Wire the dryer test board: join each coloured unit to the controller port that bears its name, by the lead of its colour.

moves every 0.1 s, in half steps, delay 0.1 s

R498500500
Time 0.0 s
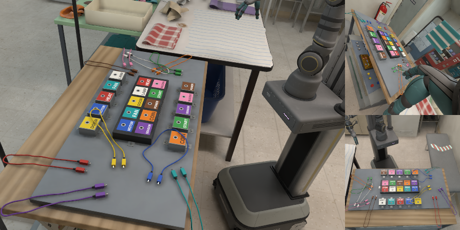C539 R598618582500600500403500476081t513490603i518589604m503590605e658567522

R498506500
R498520500e500518500
R498538500e500536500
R498554500e500552500
R498560500e500556500
R498556498e500556500
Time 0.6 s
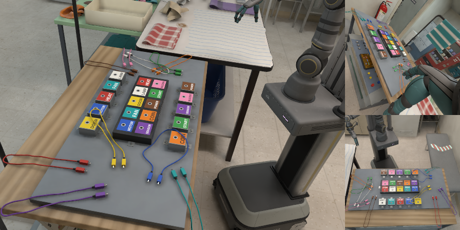C539 R598623583500600500403500476081t513490603i518589604m503590605e658571523

R498544498e500552500
hold
hold
hold
hold
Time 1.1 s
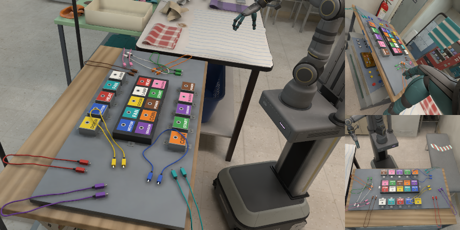C539 R598631582500600500403500476081t513490603i518589604m503590605e658580522

B501500498
B508499489
R498500500 B520496473
B534493456
B544491442
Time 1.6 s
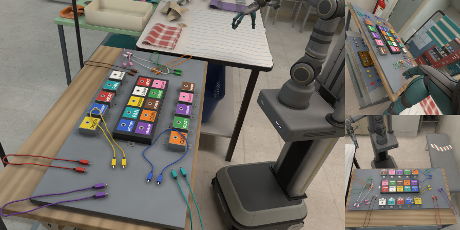C539 R596631586500600500402500481081t513490603i518589604m503590605e655580523

B550489433
B553488429
B553488429
B549489434
B541491444
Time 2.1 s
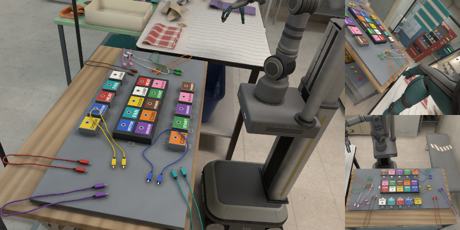C539 R586631603500600500400500505081t513490603i518589604m503590605e629580527

B531493458
B519496475
hold
hold
hold
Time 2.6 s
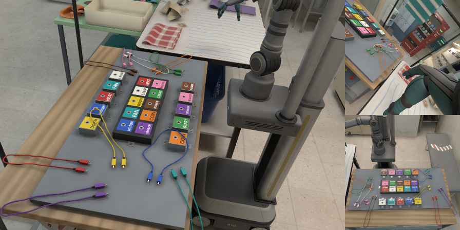C539 R584631612500600500401500516081t513490603i518589604m503590605e616580533

hold
hold
hold
Ri499500500m500489500
Ri497500500m500467492
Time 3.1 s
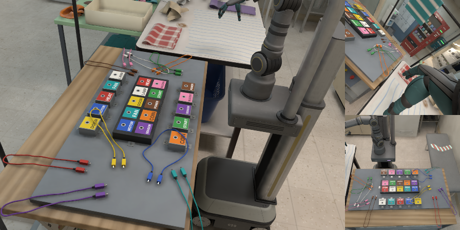C539 R584631611500600500401500515081t513490603i518589604m503589605e616580533

Ri496500500m501453473
Ri496500500m502462461
Rm502481467
hold
hold
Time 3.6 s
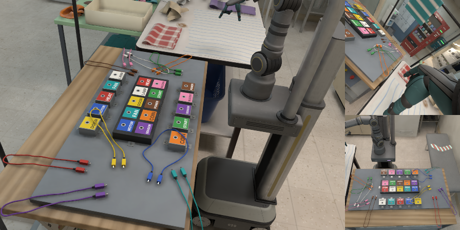C539 R584631611500600500401500515061t513490603i513589604m505537566e616580533

hold
R475506486492500501500t500504501i500491501
R448512470484500503500t500510501i500486501
R410520451474500504500t500512501i500485501
R385526435467500506500t500513500i500487500
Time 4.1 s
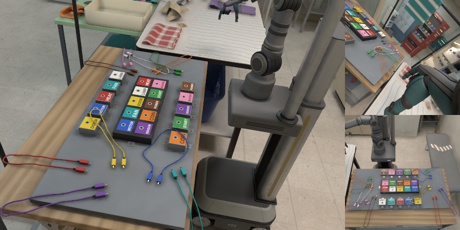C539 R580632609499600495401500516048t513496605i513577605m505536563e616580533

R369530425460500505500t500511500i500489500
R362532421456500506500t500512500i500495500
R360532421457500508500t500501500
R360534421457500508500t500513499i501486498m500500498
R360534419457500508500t500500499i500498500m500500499
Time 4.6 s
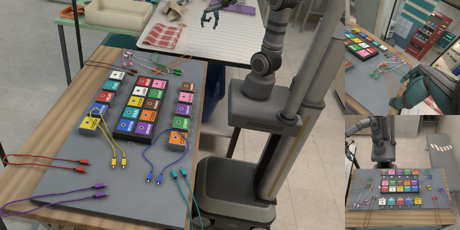C539 R553638593495595468401500515028t513510605i513566605m505536563e613580535

R360534419457500508500t500503500
R360534419457500508500m500500501
R364534420459500507500
R376532428463500507500
R394526437467502508500
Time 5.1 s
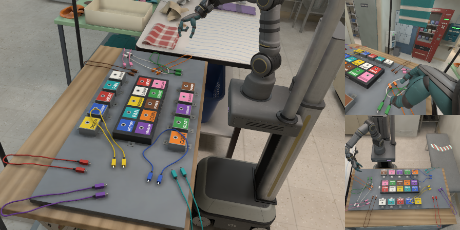C539 R526644576492581442401501515023t513514605i513564605m505536562e603582542

R416520452475502506500
R439514466481502505500
R464508480
hold
hold
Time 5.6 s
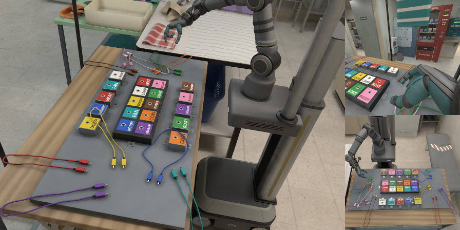C539 R511648567489571430401500515023t513514605i513564605m505536562e594585547

hold
hold
R498500502500488500500
R496500503500472500500
R494498503500452500500
R494498503500440500500
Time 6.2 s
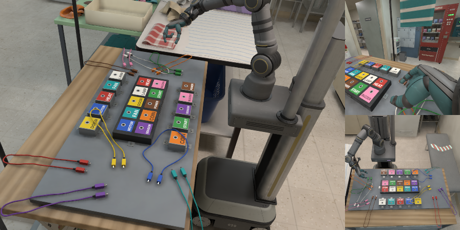C539 R511648566495571429400500507023t513514605i513564605m505536562e592586549

R496498503500438500500
R496500501500444500500
R498500500500456500500
R498500500500468500500
hold
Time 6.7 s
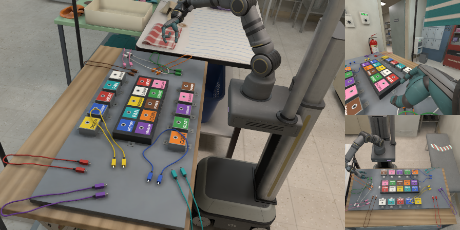C539 R511647567521571433405500470023t513514605i513564605m505536562e582595557

hold
hold
hold
R501498496504486501500
R503498493509474503500
R506498489515456505500
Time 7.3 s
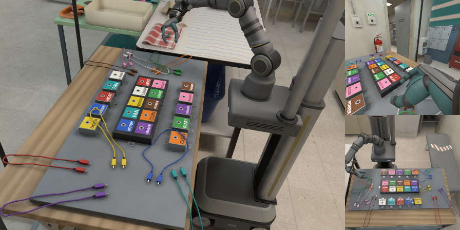C539 R511647567526571434407500463023t513514605i513564605m505536562e580598559

R510498486520442509500
R513496483522434512500
R513496483523430516500
R515498483522430519500
R516502485518430519500
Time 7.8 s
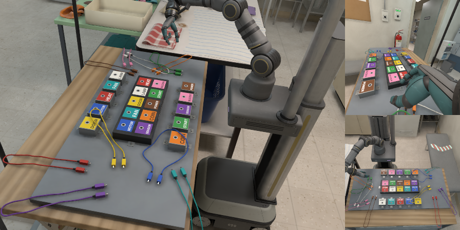C539 R514647565541581458427501431023t513514605i513564605m505536562e575602559

R518522485516430522500
R518546485514430522500
R518586485512432522500
R516614487510438523500
R512624490507450517500
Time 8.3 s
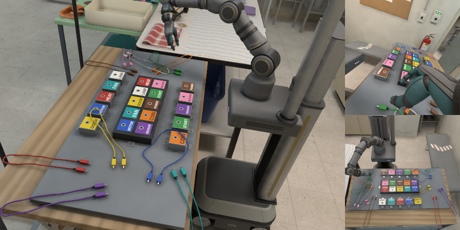C539 R517654563542590488468503405023t513514605i513564605m505536562e571603556

R509614492504466513500
R506590497
R502566500501492504500
R500540500
R500520500
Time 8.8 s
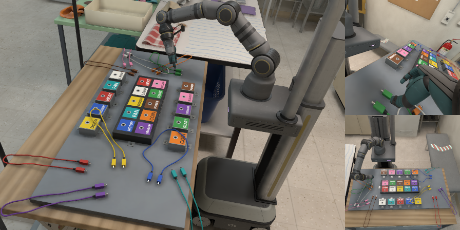C539 R519675562535594500490504401023t513514605i513564605m505536562e568606556

hold
hold
hold
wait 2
R508516501496500501500t500506500i500495500
R516534501494500501500
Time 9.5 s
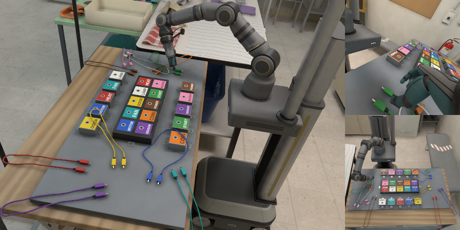C539 R519678562535594501491504400023t513514605i513564605m505536562e568607556

R520546500492500501500t500506500i500495500
R516546501t500505500i500495500
R510536500t500505500i500495500
R504524501t500504500i500495500
Rt500504500i500495500
